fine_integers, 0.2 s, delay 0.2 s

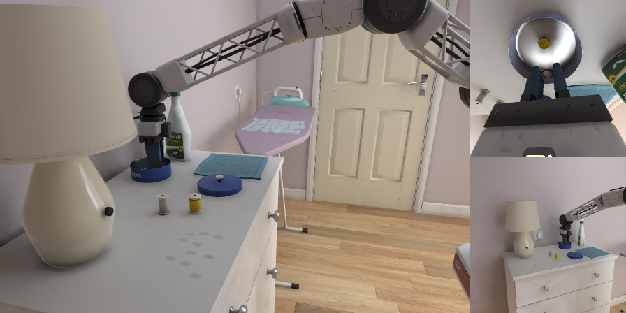R 1064 164 64, 0 0 -100, 17 -98 0, 21. Camera 585 1021 376, 26 -91 -32, -96 -27 -1
106400,16355,6385,-31291,-2738,1,2054

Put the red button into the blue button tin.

106380,16417,5248,-31290,-2753,22,31
